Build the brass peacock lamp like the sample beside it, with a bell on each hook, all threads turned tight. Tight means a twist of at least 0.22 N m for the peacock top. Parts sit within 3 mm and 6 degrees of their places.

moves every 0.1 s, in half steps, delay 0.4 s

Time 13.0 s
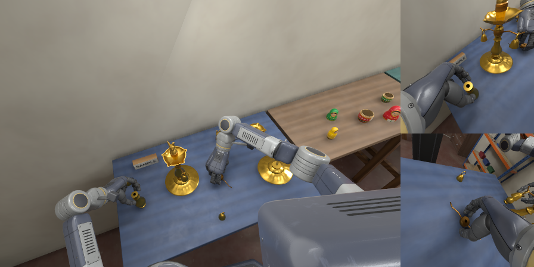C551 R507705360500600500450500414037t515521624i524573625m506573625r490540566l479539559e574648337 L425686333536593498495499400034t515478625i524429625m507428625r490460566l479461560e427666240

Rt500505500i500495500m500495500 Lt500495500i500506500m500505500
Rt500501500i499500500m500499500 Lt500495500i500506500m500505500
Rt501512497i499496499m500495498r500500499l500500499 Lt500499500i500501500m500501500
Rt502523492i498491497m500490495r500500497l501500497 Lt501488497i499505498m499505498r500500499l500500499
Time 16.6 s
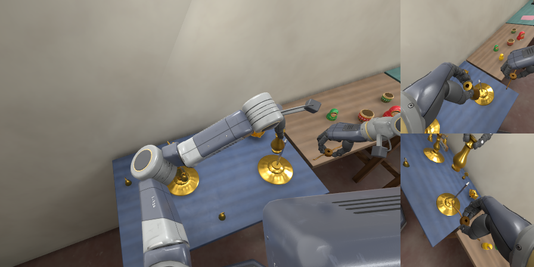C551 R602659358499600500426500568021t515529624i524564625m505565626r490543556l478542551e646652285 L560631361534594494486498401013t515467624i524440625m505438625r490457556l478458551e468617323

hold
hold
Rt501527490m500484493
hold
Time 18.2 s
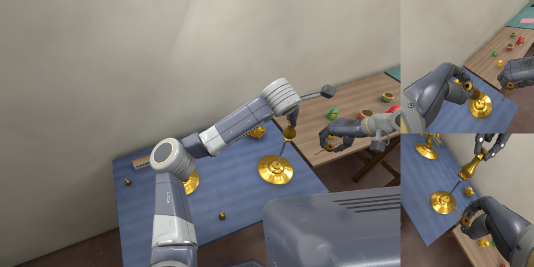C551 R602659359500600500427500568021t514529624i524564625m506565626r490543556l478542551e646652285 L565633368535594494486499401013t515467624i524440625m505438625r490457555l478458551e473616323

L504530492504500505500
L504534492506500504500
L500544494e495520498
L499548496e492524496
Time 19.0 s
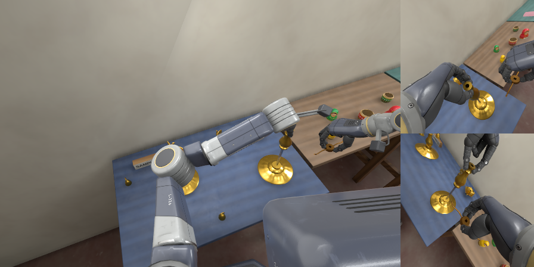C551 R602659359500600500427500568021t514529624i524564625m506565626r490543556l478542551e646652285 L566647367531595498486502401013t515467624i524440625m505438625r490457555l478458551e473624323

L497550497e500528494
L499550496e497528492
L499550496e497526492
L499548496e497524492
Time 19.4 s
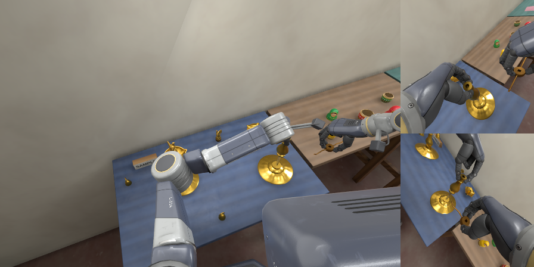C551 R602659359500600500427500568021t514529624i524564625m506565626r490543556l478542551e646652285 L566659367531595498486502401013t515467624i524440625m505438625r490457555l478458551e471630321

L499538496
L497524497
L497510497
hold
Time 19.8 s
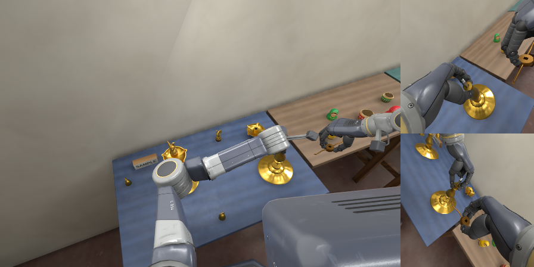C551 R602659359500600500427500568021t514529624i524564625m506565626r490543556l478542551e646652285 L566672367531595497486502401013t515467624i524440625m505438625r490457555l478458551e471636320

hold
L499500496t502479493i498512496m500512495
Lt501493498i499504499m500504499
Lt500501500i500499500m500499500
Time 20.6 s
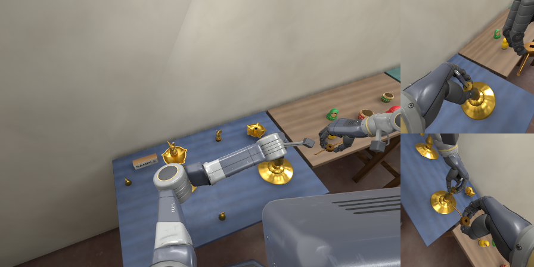C551 R602659359500600500427500568021t514529624i524564625m506565626r490543556l478542551e646652285 L566676367531595498486502401015t515468624i524439626m505437626r490457555l478458551e471638319

Lt500512500i500485499m501485499r500501503l500501503
Li499490499m501491499r500502507l501502506
Li499497500m501499500r500501504l500500503
Ll500500503
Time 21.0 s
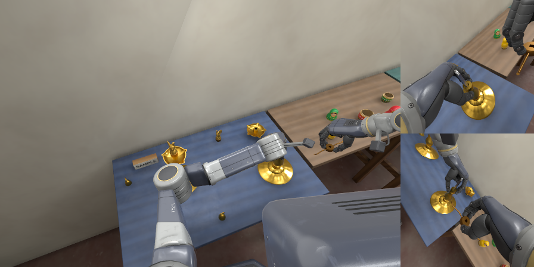C551 R602659359500600500427500568021t514529624i524564625m506565626r490543556l478542551e646652285 L566677367531595498486502401027t515473624i524433626m505431625r490457556l478459551e471639319

Lr500500502l500500502
R495498498t502527490m500483492 L496498499i500501500
R484492502 L479494501r500500502
R468484505500502500500 L460490499r500500502l501500501
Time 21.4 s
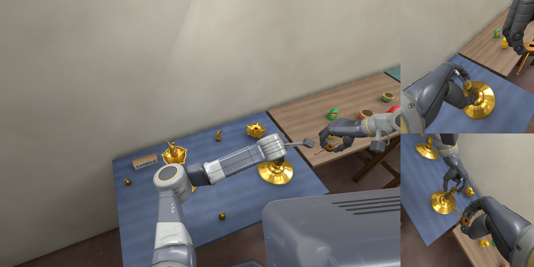C551 R602659359500600500427500568021t514529624i524564625m506565626r490543556l478542551e646652285 L566677367531595498486502401044t515482624i523423626m507423625r490459562l478460557e471639319

R446474508 L433482490e443498488
R426468511500502500500 L414470477501498502500r500500502e426492483
R408466515500502500500 L403454466499496504500l500501501e423486480
R401468520500504500500 L404444457498494507500e424482478
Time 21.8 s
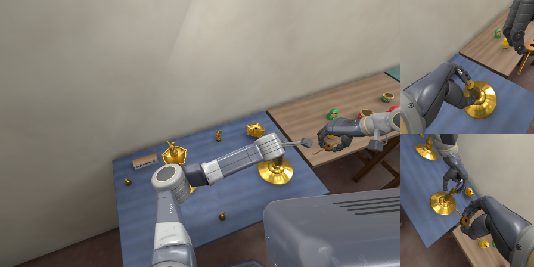C551 R598657360500600500427500569021t514529624i524564625m506565625r490543556l478542551e646651288 L560675367531595498486502401044t515483624i523424625m507423625r490459565l479460558e467639318

R407476518 L406436455498492507500e428474476
R420486513502502499500 L406430455500492506500e431470473
R440496510 L406428455500494506500e432466469
R460502506 L408428454498494507500
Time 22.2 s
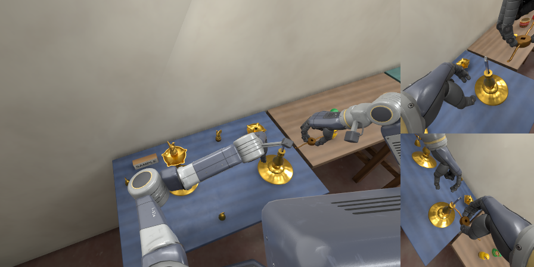C551 R578650365500600500429500570021t514529624i524564625m506565625r490543556l478542551e644644302 L540665360528596499490502401044t515483624i523424625m507423625r490460566l479461560e450636314

R481504500 L405430453498492507500
L405432453498492507500
R499498498 L405436453498494505500e442468448
L403440453498494505500
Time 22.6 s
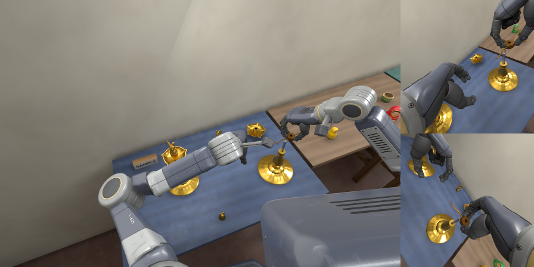C551 R567650367500600500429500571021t514529624i524564625m506565625r490543556l478542551e639641312 L522652352525597500495502400044t515483624i523424625m507423625r490460566l479461560e436630307

L404452455498494505500
L413466458498494505500
L434480468
L456492477499498503500
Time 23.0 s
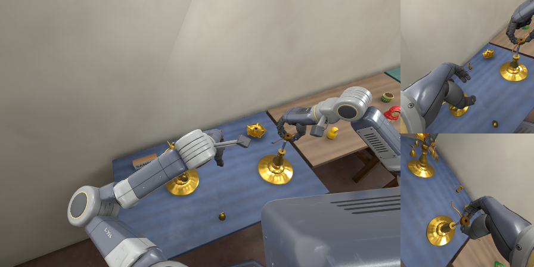C551 R566650367500600500429500571021t514529624i524564625m506565625r490543556l478542551e639641312 L501638342521598501501501400044t515483624i523424625m507423625r490460566l479461560e422624295

L479498488
hold
hold
hold
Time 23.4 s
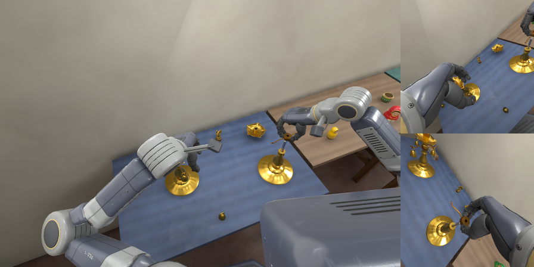C551 R566650367500600500429500571021t514529624i524564625m506565625r490543556l478542551e639641312 L485634335518598501504500400044t515483624i523424625m507423625r490460566l479461560e415625284

hold
hold
hold
L501500497
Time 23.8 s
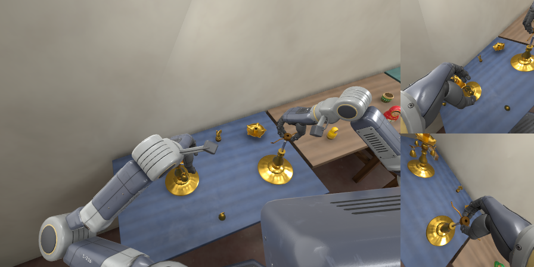C551 R566650367500600500429500571021t514529624i524564625m506565625r490543556l478542551e639641312 L485634335518598501504500400044t515483624i523424625m507423625r490460566l479461560e415626284

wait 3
R499504498501496502500t503527490
R499510498503494501500
R499516498503494501500
R499518498
R499520498
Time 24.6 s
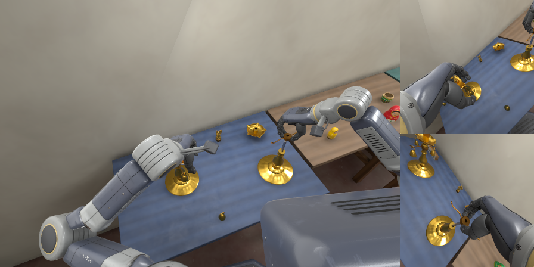C551 R566651367499600501428499569021t515529624i524564625m506565625r490543556l478542551e639642312 L485634335518598501504500400044t515483624i523424625m507423625r490460566l479461560e415626284

R499522498
R499532498
R501542497
R499550496e497528480
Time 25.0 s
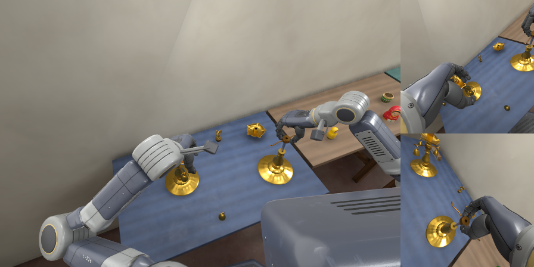C551 R566655367499600502427498568021t515529624i524564625m506565625r490543556l478542551e638645310 L485634335518598501504500400044t515483624i523424625m507423625r490460566l479461560e415626284

R499550496 Le497494497
R499540498
R499528498
R499514496
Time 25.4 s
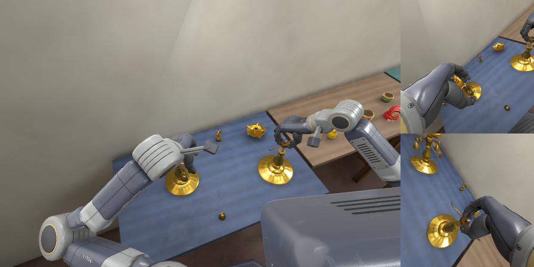C551 R566664367499600501427498568021t515529624i524564625m506565625r490543556l478542551e638651306 L485634335518598501504500400044t515483624i523424625m507423625r490460566l479461560e415626284

hold
hold
Rt502521494i498489497m499487495
Rt500507498i499496499m500496498
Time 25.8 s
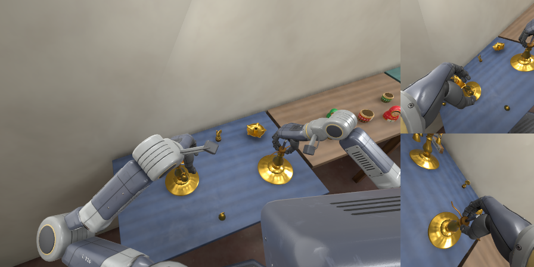C551 R566671367499600502427498568021t515529624i524564625m506565625r490543556l478542551e637655303 L485634335518598501504500400044t515483624i523424625m507423625r490460566l479461560e415625283

R499500498t500499500i500501500m500501500
Rt500498500i500502500m501502500
Rt500497500i500503500m500503500
Rt500497500i500504500m500504500
Rt501493500i500507500m500507500r500498504l500498504
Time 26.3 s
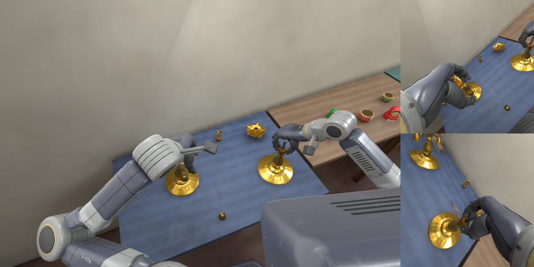C551 R566671367499600501427498568024t515527624i524565625m506566625r490543556l478542551e637655303 L485634335518598501504500400044t515483624i523424625m507423625r490460566l479461560e415625283

Rt501495500m500505500l500499503
Rt500497500r500498507l501498506
Rr500500504l501500503
R499496498r500500502l500500503
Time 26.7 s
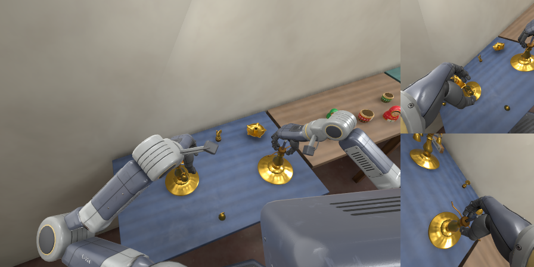C551 R566671367499600501426498568032t515523624i524569625m506571625r490543556l478541551e637655303 L485634335518598501504500400044t515483624i523424625m507423625r490460566l479461560e415625283

R499480498r500500502l500500502
R501458497
R501436497r500500502
R500420500r500500502l500500501
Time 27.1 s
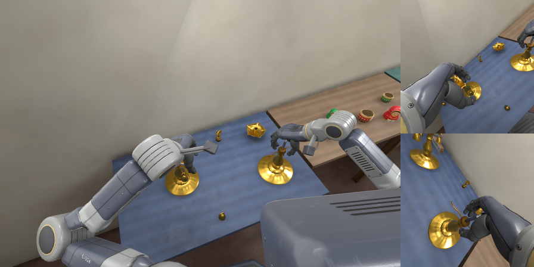C551 R566671367499600501427498568038t515520624i524573625m506574625r490541562l478540557e637655303 L485634335518598501504500400044t515483624i523424625m507423625r490460566l479461560e415625283

R497410510e505434549
R492412526500502500500r500499501
R483450559500504500500r500499501l501499501
R475498587498504501500
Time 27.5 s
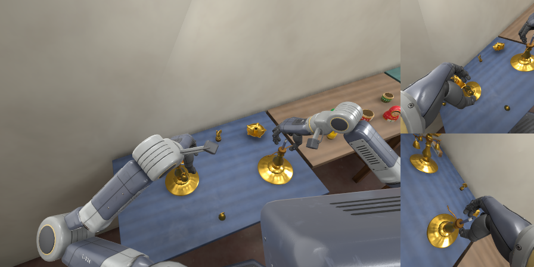C551 R566658367499600502427498568039t515520624i524573625m506574625r490541565l478540558e638648309 L485634335518598501504500400044t515483624i523424625m507423625r490460566l479461560e415625283

R476544593497504499500e461498541
R477576586500506500500e463514528
R480594577502506499500
R482600570502504499500
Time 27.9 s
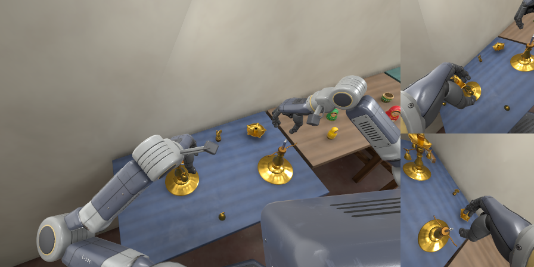C551 R563647379499600501428499569039t515520624i524573625m506574625r490540566l479539560e634637321 L485634335518598501504500400044t515483624i523424625m507423625r490460566l479461560e415625283

R483602567502504499500
R483602567502504499500
R482594564502504499500e454518520
R484580558502504499500
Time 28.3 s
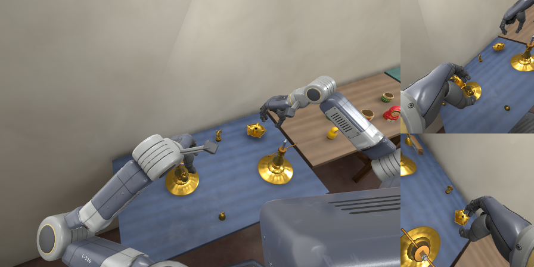C551 R557668399499600500431500572038t515520624i524573625m506574625r490540566l479539560e626642326 L485634335518598501504500400044t515483624i523424625m507423625r490460566l479461560e415625283

R489556546502504499500
R492536530
R496518514
R499506503
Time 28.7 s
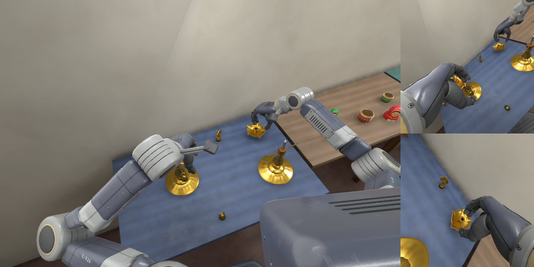C551 R554684412500600499433500574038t515520624i524573625m506574625r490540566l479539560e616645330 L485634335518598501504500400044t515483624i523424625m507423625r490460566l479461560e415625283

hold
hold
hold
hold
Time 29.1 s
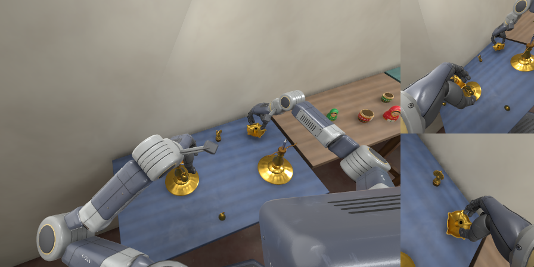C551 R553689416500600500433500574038t515520624i524573625m506574625r490540566l479539560e612646332 L485634335518598501504500400044t515483624i523424625m507423625r490460566l479461560e415625283

R502498499
hold
R502498499
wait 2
R499516498
R499532496
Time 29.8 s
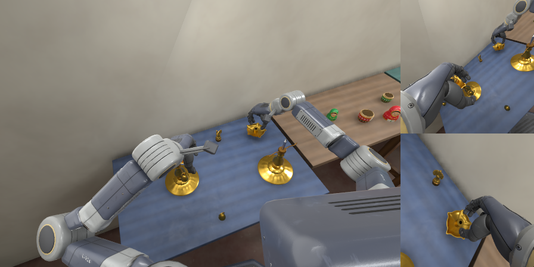C551 R553690416500600500433500574038t515520624i524573625m506574625r490540566l479539560e612646332 L485634335518598501504500400044t515483624i523424625m507423625r490460566l479461560e415625283

R499536496
R499532498
R499518498
hold
